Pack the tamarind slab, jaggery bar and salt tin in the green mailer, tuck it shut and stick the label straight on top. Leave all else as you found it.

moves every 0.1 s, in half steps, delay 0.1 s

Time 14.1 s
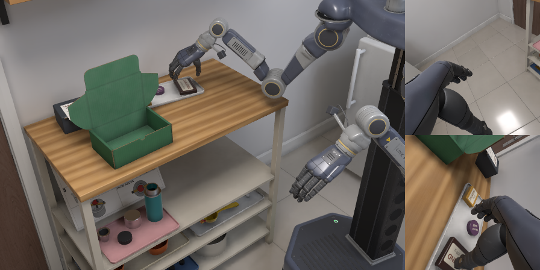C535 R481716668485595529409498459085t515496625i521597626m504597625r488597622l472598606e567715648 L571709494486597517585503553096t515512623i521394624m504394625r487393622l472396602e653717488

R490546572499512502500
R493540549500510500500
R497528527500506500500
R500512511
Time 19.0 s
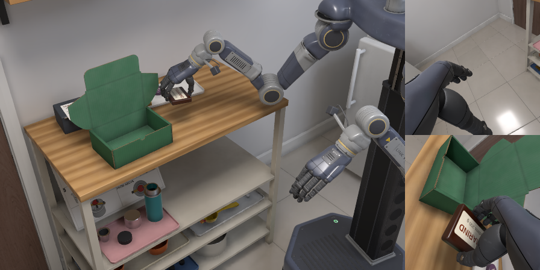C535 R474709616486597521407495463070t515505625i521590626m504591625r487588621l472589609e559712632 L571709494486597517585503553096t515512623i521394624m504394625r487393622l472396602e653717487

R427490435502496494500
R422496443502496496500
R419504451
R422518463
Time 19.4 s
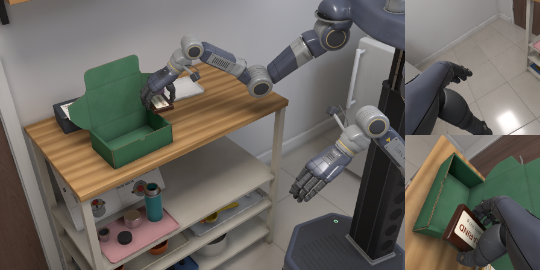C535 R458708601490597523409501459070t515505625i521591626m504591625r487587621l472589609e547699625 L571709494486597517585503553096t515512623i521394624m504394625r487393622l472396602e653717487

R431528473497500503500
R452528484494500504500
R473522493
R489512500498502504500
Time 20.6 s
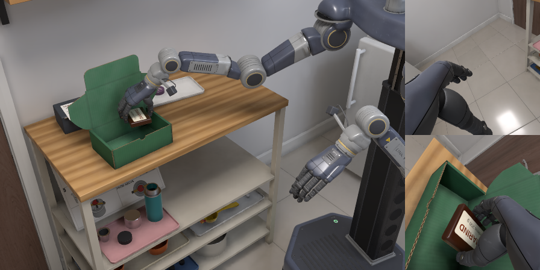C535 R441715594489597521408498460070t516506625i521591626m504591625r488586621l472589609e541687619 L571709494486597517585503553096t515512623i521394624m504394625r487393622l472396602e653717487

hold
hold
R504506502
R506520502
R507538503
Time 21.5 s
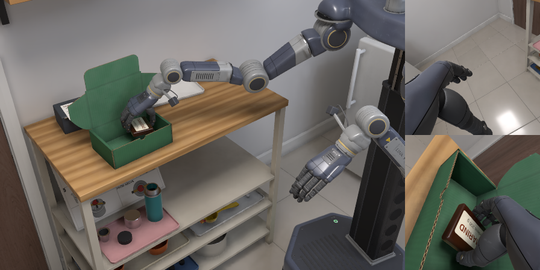C535 R442728595489597521408498460070t516506625i521591626m504591625r488586621l472589609e544693620 L571709494486597517585503553096t515512623i521394624m504394625r487393622l472396602e653717487

R502538501t500511500i499493500m500496500
R502522501t500504500i500498500m500499500
R504510500t500499500i500501500m500501500r500501500l500501500
Rt500498500i500502500m500502500r500503500l500502499
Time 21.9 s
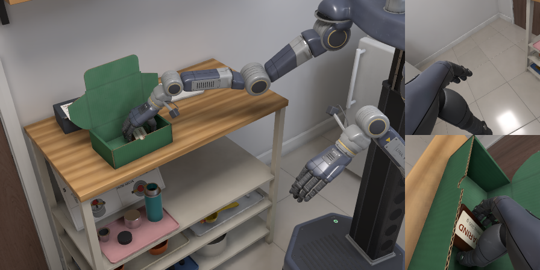C535 R442737594489597521408498460071t516505625i521591626m504591626r488586621l472589609e545695619 L571709494486597517585503553096t515512623i521394624m504394625r487393622l472396602e653717487

Rt500497500i500503500m500503500r500504500l500503499
Rt500496500i500504500m500505500r500506500l500504498
R502500501t500495500i500504500m500504500r500511500l500507497
Rt499496500i500502500l500507497
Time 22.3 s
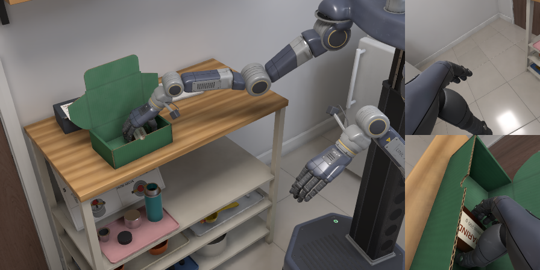C535 R442738594489597521408498460078t516502625i521595626m504595626r488590621l473590609e545695619 L571709494486597517585503553096t515512623i521394624m504394625r487393622l472396602e653717487

Rt499497500r500505500
R502496501
R502490501r500499500
R502478501l499503499
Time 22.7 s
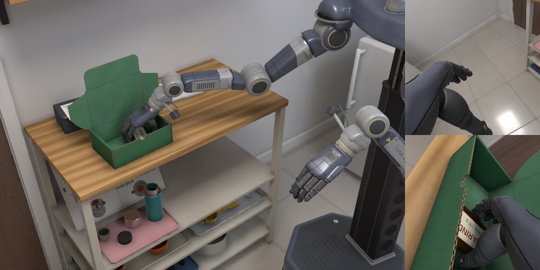C535 R442738594489597521408498460085t515497625i521597626m504597626r488598621l473595607e545695619 L571709494486597517585503553096t515512623i521394624m504394625r487393622l472396602e653717487

R503456503
R505436504t500495500i500505500m500505500r499505500l499507497
R513422505499500502500t500493499i500504500m500507500r500506500l500506497
R525418508500500504500i500505499r500506500
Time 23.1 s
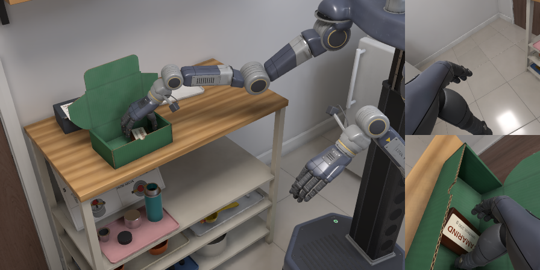C535 R443729595489597521408498460087t515496625i521598626m504598626r488599621l472598606e544694620 L571709494486597517585503553096t515512623i521394624m504394625r487393622l472396602e653717487

R546426519501500509500
R567442530500500511500
R580460542500502511500e544560536
R586476553502502512500
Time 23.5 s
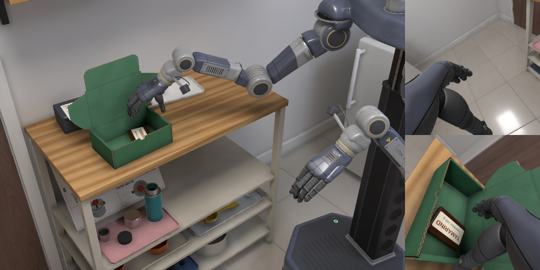C535 R452713598482596521409492460096t515490624i521603625m503604626r488605621l472602603e548701624 L571709494486597517585503553096t515512623i521394624m504394625r487393622l472396602e653717487

R585490562502502510500
R581500566503502508500
R572508576504500506500
R563512583505500504500
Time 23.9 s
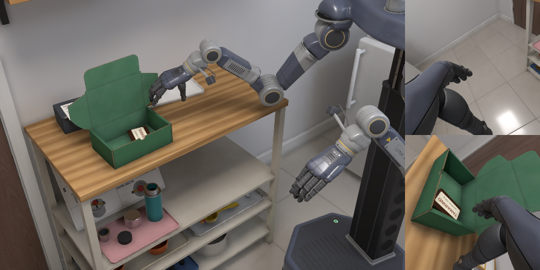C535 R470709611474594523409484461096t515490624i521603625m503604626r488605621l472602603e561714631 L571709494486597517585503553096t515512623i521394624m504394625r487393622l472396602e653717487

R545512588507502503500
R526510593507502503500
R498506592508500501500
R472504588507502499500
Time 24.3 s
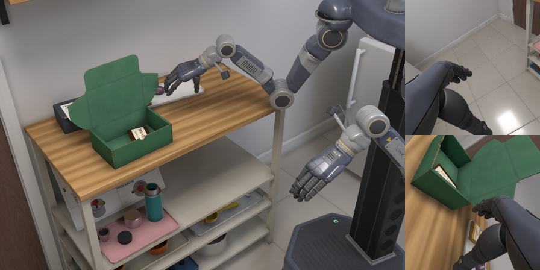C535 R479712631470592527410482461096t515490624i521603625m503604626r488605621l472602603e572721637 L571709494486597517585503553096t515512623i521394624m504394625r487393622l472396602e653717487

R446500577507502499500
R426498562507502499500
R415500549505502498500
R407506535504502500500
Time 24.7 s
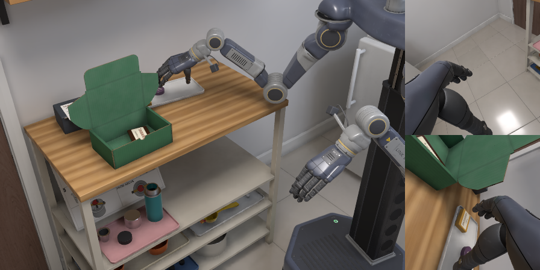C535 R468712648472590532409486461096t515490624i521603625m503604626r488605621l472602603e565716642 L571709494486597517585503553096t515512623i521394624m504394625r487393622l472396602e653717487

R405518519
R407530509502502501500
R418540500
R432546496
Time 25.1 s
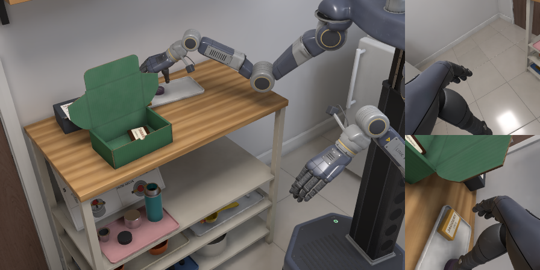C535 R447717654474590535408488462096t515490624i521603625m503604626r488605621l472602603e553704644 L571709494486597517585503553096t515512623i521394624m504394625r487393622l472396602e653717487

R454542491
R473528491
R490514494
R499502497
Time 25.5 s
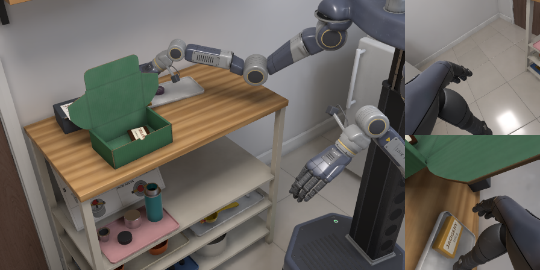C535 R436725653474590535408488462096t515490624i521603625m503604626r488605621l472602603e548698642 L571709494486597517585503553096t515512623i521394624m504394625r487393622l472396602e653717488

R503498499500502500500
hold
hold
hold
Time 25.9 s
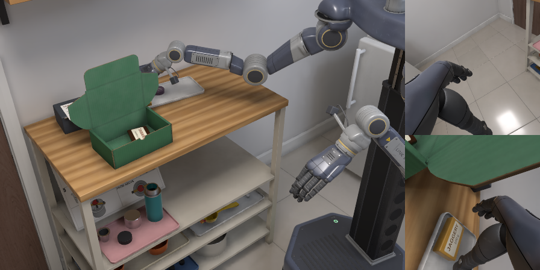C535 R435726653474590535408488463096t515490624i521603625m503604626r488605621l472602603e547697642 L571709494486597517585503553096t515512623i521394624m504394625r487393622l472396602e653717487

hold
R504506502502500501500
R506514502506500502500
R507524503507500503500
R510530502507500503500
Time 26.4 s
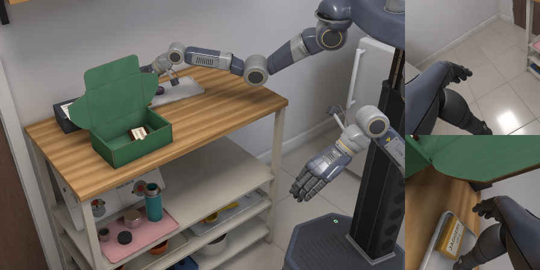C535 R436728653474589537408488463096t515490624i521603625m503604626r488605621l472602603e548699642 L571709494486597517585503553096t515512623i521394624m504394625r487393622l472396602e653717487

R508530501505500504500
R506528502503500503500t500506501i500494501m501497500r500495500l500497502
R504520502t500507501i500493501m501496500r500494500
R503514499m500496499r500494500l500497502
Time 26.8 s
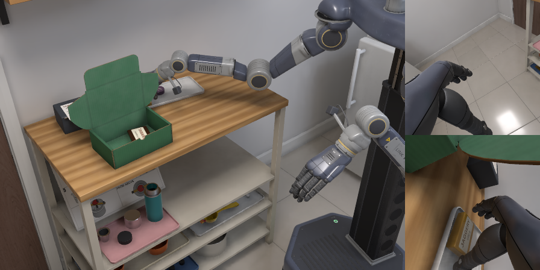C535 R437734654471587540408487462096t515491624i521602625m504603626r488604621l472602604e551702641 L571709494486597517585503553096t515512623i521394624m504394625r487393622l472396602e653717487

Rm500496500l500498501
Rt500502500m499500500l500498501
Rt500507501i500497500m500499500r500495500l500496502
Rt500506500i500494500m500492500r500492500l500494503
